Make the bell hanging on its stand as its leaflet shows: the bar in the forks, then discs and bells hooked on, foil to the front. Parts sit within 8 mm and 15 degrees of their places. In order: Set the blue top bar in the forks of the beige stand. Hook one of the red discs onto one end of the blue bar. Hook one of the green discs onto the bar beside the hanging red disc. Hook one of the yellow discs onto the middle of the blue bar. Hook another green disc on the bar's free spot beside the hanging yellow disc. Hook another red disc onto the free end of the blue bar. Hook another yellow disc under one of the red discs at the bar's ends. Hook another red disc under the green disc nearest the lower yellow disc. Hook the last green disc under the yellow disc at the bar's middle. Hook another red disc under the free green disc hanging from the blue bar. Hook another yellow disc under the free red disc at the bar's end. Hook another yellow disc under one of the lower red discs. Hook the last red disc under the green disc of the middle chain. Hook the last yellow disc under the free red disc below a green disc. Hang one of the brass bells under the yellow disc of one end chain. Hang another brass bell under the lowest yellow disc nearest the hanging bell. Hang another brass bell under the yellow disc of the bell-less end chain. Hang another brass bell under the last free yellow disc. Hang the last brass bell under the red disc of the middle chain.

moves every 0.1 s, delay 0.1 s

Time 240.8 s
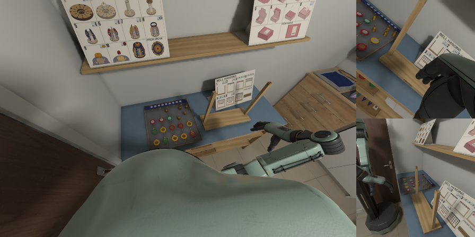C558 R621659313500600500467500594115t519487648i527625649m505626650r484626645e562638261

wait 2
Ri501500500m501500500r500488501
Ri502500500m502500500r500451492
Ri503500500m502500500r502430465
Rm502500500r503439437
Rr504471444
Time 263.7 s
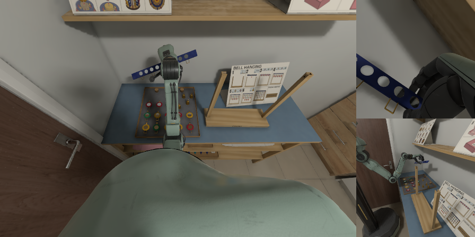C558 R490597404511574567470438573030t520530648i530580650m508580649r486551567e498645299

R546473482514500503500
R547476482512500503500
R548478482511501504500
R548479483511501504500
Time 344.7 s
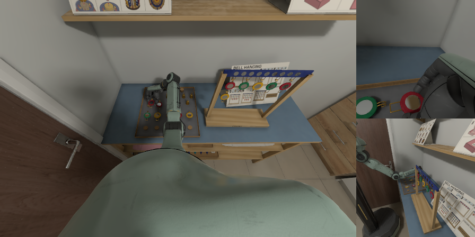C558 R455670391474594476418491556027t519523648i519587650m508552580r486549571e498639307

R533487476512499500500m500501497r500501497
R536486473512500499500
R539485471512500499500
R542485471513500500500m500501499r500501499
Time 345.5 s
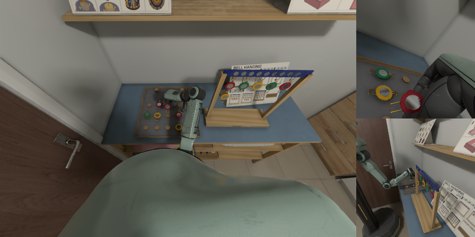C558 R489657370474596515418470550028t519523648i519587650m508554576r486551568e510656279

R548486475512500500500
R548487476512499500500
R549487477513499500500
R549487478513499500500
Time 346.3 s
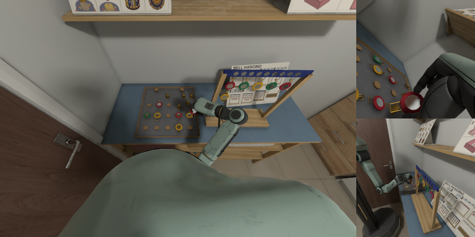C558 R531644351474581552418453533028t519523648i519587650m508554576r486551568e524658265

R551486486514500500500
R552485489514500499500
R552485494514500499500
R552485502514499499500
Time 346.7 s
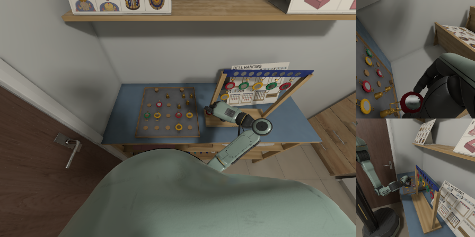C558 R554637346474568569418447522028t519523648i519587650m508554576r486551568e536654263

R551485508515500500500
R549485514515500500500
R545485517514501499500
R538487518512501499500
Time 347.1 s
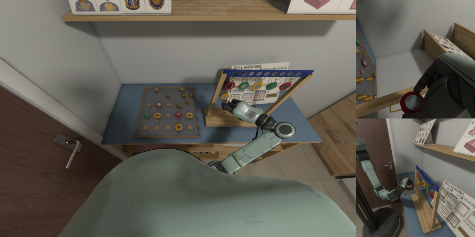C558 R575630351473551582418443508028t519523648i519587650m508554576r486551568e550645267

R530490518511501499500
R520493515508502499500
R512496511505502499500
R505498507
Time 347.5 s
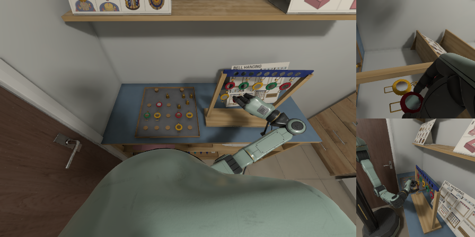C558 R587625359474538589418443501028t519523648i519587650m508554576r486551568e556639271

hold
R500500500
hold
R500500501
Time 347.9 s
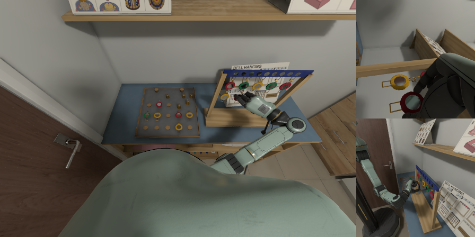C558 R588625359475538589417444501028t519523648i519587650m508554576r486551568e557639271

R500500504500500499500
R500500508
R500500509
R500500508
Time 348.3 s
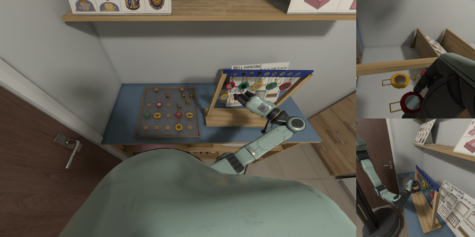C558 R588625362475538589417444501028t519523648i519587650m508554576r486551568e557638273

R501500505
R500502503
R500504501
R500506500
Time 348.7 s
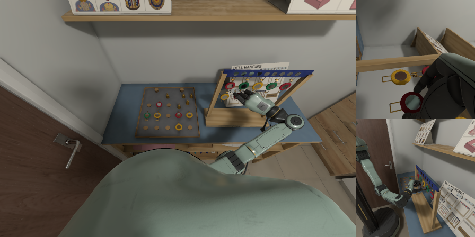C558 R588626364475538589417444501028t519523648i519587650m508554576r486551568e557637274

R500506500
R500504500
hold
hold
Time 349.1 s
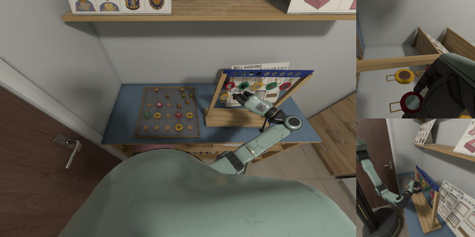C558 R588628364475538589417444501028t519523648i519587650m508554576r486551568e557638273

Rt501511498
Rt501505499i501495499
R499500499t500499500i500501500
hold
R500500500
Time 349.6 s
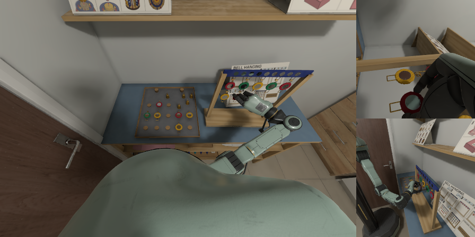C558 R588628364475538589417444501030t520522648i519588650m508554576r486551568e557638273

Rt500499500i500501500
R500500500t500499500i500501500
Rt500495500i500506500m500500501r500499501
Rt500492500i500509500m500499506r500498506
Rt500492500i500510500m500500507r500497508
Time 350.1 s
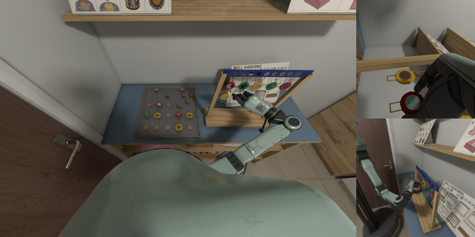C558 R588628364475538589417444501037t520517649i519594650m508554578r486550569e557638273

Rm500500507r500498508
Rm500500507r500499506
Rm500499506r500500504
Rm500499505
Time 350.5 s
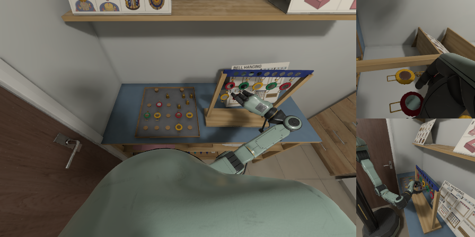C558 R588628364475538589417444501045t520512648i519600650m508553587r487548578e557638273

hold
hold
R500500499
R500500493
R499500485500499500500
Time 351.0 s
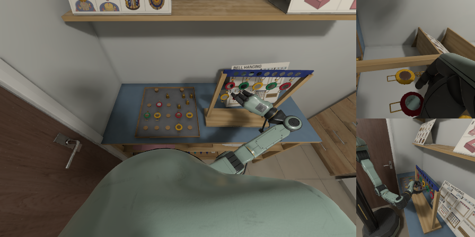C558 R588628362475538589417444501045t520512648i519600650m508552590r486548579e557638272

R489503479497499500500
R476507476491499500500
R463510479487498501500
R454513483485498501500
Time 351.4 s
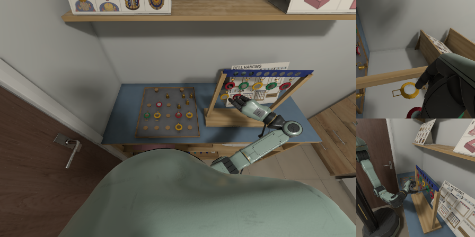C558 R578631353474549584417445506045t520512648i519600650m508552590r486548579e550645267

R450514489484499500500
R448513494484499500500
R447513501484499500500
R447513506485499500500
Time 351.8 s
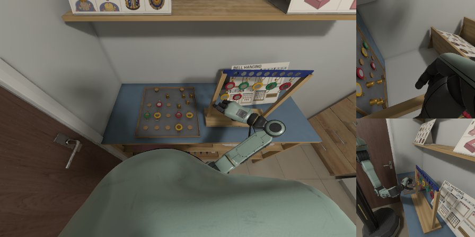C558 R556638349475568569417448520045t520512648i519600650m508552590r486548579e536653265

R448512510485499501500
R449512512485499501500
R449512513485499500500
R448513514486500500500
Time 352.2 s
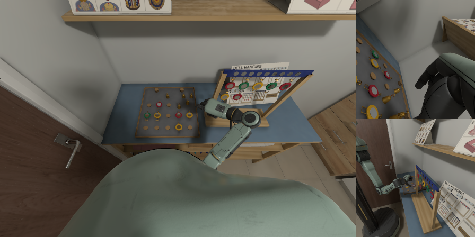C558 R533644353474582551416455531045t520512648i519600650m508552590r486548579e525657267

R448512515486500500500
R447512514486500500500
R448512514486500500500
R448512513486500500500
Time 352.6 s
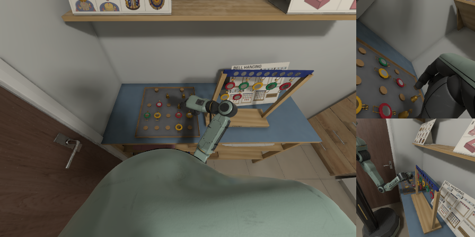C558 R510651358475591532416463540045t520512648i519600650m508552590r486548579e516658271

R447512513486500500500
R447513513486500500500
R447513513486501500500
R448513513487501500500
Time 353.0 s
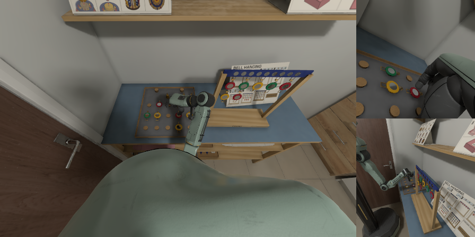C558 R487657363477597511416474548045t520512648i519600650m508552590r486548579e508657277

R448513513487501499500
R447514513486501499500
R447515513486501500500
R449515513486501500500
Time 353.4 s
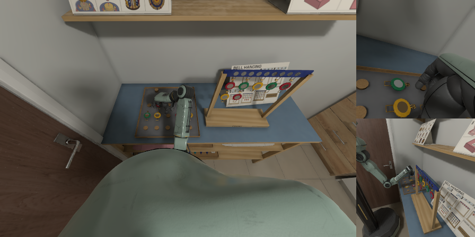C558 R464663367478597490417487554045t520512648i519600650m508552590r486548579e500653286

R454514511488501499500
R460513508490502499500
R469512505492502499500
R478510503495501499500
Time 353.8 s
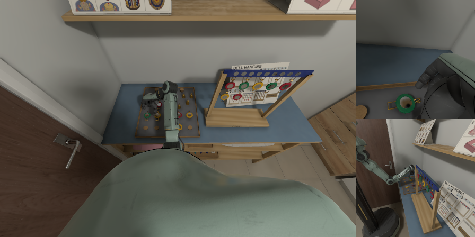C558 R447669370480594474418498557045t520512648i519600650m508552590r486548579e493650292

R487506502497501500500
hold
hold
R500502500t500501500i500499500
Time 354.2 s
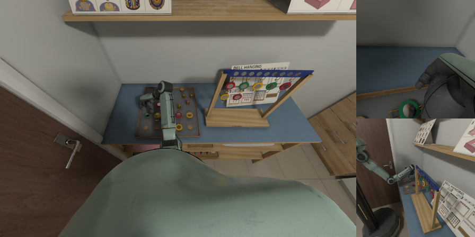C558 R444670370480594471418500557045t520512648i519600650m508552590r486548579e491649293

R500511501t500505500i500496500
R500520501501499500500t500506500i500495500
R500522501i500495500
R500519500t500504500i500495500
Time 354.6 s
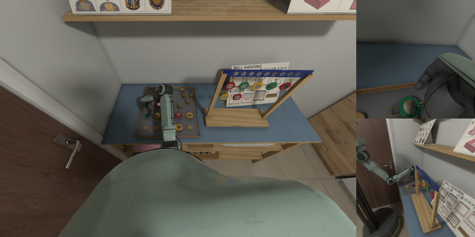C558 R444677370480594471418500557038t520517649i519595650m508552590r486548579e492650292

R500513500t500504500i500495500
R500508500i500495500
Rt500503500i500495500
Rt500503500i500495500
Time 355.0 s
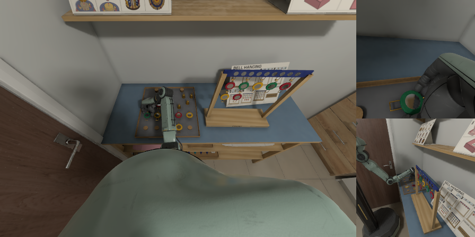C558 R444681371480594472418500557032t520520649i519590650m508552590r486548579e492650291

Rt499504500i500495500
Ri500495500
Rt500503500i501498500
Rt500507499i501494499m500500497r500500498
R500499500t500512498i501490498m500499496r500500496
R500490499
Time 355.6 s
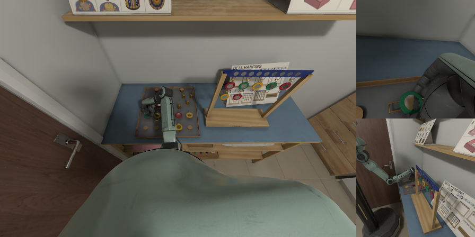C558 R444681371480594472418500557029t520522649i520587650m508553588r486548578e492650291

R504480499501500501500t501513498i501488498m500500496r500500496
R520477495506499501500m500500496r500500497
R537480490511499502500m500500496r500500497
R546483487513499502500m500500496r500501497
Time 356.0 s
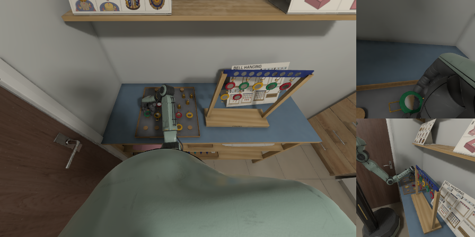C558 R450673369479595478417495556027t520523648i519586650m508552583r486548574e496653287

R549484485513499502500
R550485484512499501500m500500496r500501497
R550486484512499501500
R550486484512499501500m500501497r500501497
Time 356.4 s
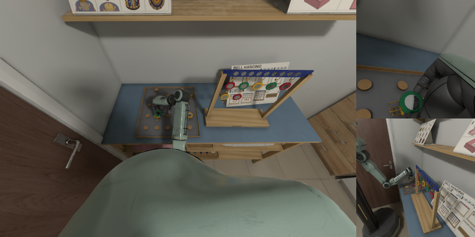C558 R471666364477597498417481553027t520523648i519586650m508552578r486549570e503657277

R550486484512499501500
R550486484512499500500
R550486484512500500500m500501499r500502499
R550486485513500500500
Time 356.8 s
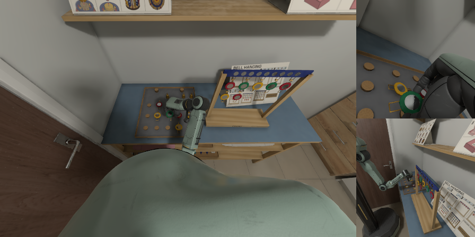C558 R493660357475595517417470548028t520523648i519586650m508553576r486550568e510659269

R551487486513500500500
R551487487512500500500
R551487487513500500500
R551487488513500500500
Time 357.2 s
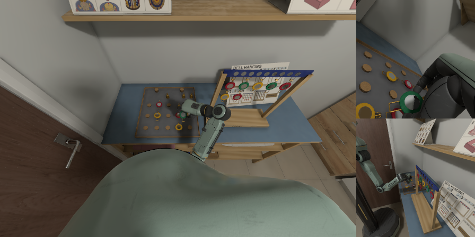C558 R515653352474590536418460541028t520523648i519586650m508554576r486552567e516660264

R551487488513500499500
R551487489514501499500
R551487490514501499500
R551487491513501499500
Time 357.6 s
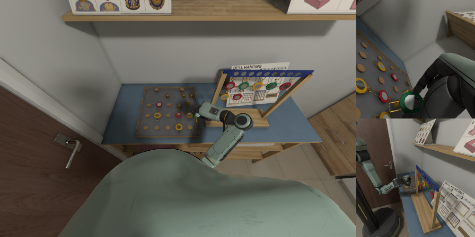C558 R540646347475578557418451531028t520523648i519586650m508554576r486552567e525658262

R552487493513501499500
R552487496514501499500
R552486499514501499500
R551486502513501500500
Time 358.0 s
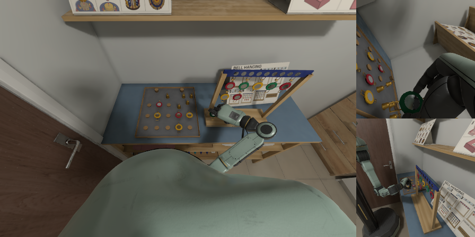C558 R560640346476567571418447522028t520523648i519586650m508554576r486552567e538653263

R551486505513501500500
R551486509513502500500
R549486512513502500500
R547486514513502499500
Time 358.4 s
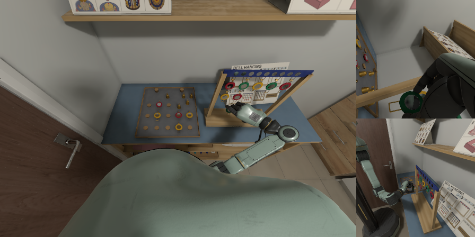C558 R585633350476548584419442510028t520523648i519586650m508554576r486552567e552644266

R544486516513503499500
R538487515512503499500
R530489513510503499500
R521492511507503499500
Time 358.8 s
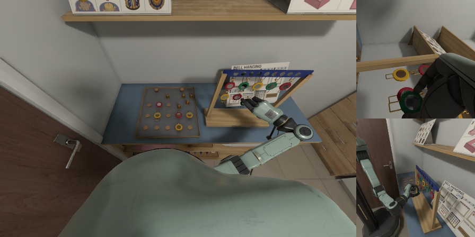C558 R600627356478534591419441502028t520523648i519586650m508554576r486552567e564633270

R513495509504503499500
R506498506502502499500
R502499502
hold
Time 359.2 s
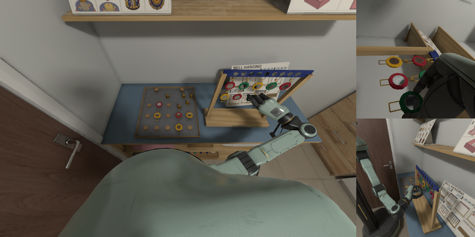C558 R605625359481528594418442501028t520523648i519586650m508554576r486552567e567630271

hold
R500500504
R500500508501499501500
R500500509
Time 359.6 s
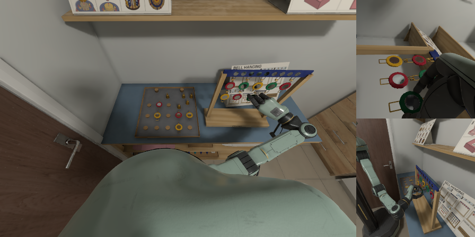C558 R605625361480528594419442500028t520523648i519586650m508554576r486552567e567629272

R501500508
R501500506
R500501503
R499504501
